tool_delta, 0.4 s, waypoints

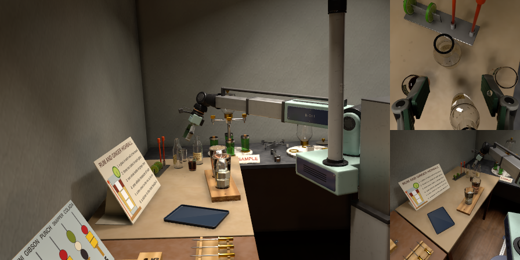R -72 453 2079, -48 87 -10, -21 -1 98, 68. Base. Camera 614, -1 20 98, 100 6 0

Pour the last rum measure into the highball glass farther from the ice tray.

R445416480500502502500 B500500500
